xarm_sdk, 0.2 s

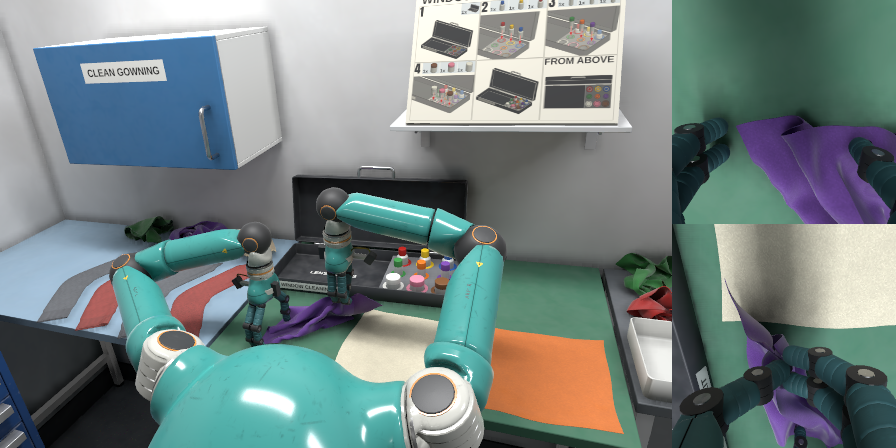R 460 34 88, 9 1 -100, -100 1 -9, 0, tips 0 -4 142, 12 7 145, -12 6 144. L 392 197 16, -3 -3 -100, 98 -18 -2, 95, tips 0 61 145, 12 -52 147, -12 -52 147. Base. Camera -415 -303 698, 85 33 -42, 33 -94 -8
right.set_servo_cartesian([459.7, 34.3, 88.1, -174.8, 0.4, -90.4])
right.set_gripper_position(0)
right.move_thumb(0.0, -4.1, 142.0)
right.move_index(11.5, 7.3, 144.8)
right.move_middle(-11.5, 5.8, 144.1)
left.set_servo_cartesian([391.9, 197.5, 16.2, -178.7, 2.2, 79.9])
left.set_gripper_position(642)
left.move_thumb(0.0, 60.7, 145.0)
left.move_index(11.5, -51.7, 146.6)
left.move_middle(-11.5, -51.5, 146.7)
base.move(0.0, 0.0, 0.0)

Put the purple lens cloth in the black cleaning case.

right.set_servo_cartesian([457.6, 34.4, 86.1, -174.7, 0.4, -90.4])
right.move_thumb(0.0, 8.4, 134.9)
right.move_index(11.5, -4.6, 139.4)
right.move_middle(-11.5, -3.4, 140.1)
left.set_servo_cartesian([391.9, 197.5, 14.5, -178.7, 2.2, 79.9])
left.set_gripper_position(707)
left.move_thumb(0.0, 66.3, 144.1)
left.move_index(11.5, -55.7, 146.6)
left.move_middle(-11.5, -55.6, 146.7)
base.move(0.1, 0.0, 0.0)
